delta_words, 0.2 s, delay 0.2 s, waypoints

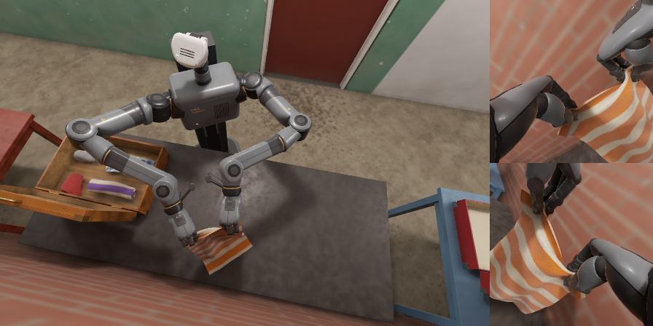R -169 903 77, 9 92 -39, 48 -38 -79, 1, tips 16 35 124, 24 53 126, 6 53 126, -13 48 121. L -33 856 106, 10 89 -44, 10 43 90, 0, tips 16 -39 124, 24 -51 125, 6 -52 126, -13 -48 121. Base. Camera 1999, 2 92 39, 100 -3 0

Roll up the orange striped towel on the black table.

R left 27 up 48 away 10 tipnear 3 cw 5 close 1t507544476i498472486m500484491r500500500 L left 26 up 50 near 4 cw 2t507457475i498527486m500515492r499499500 B501500500
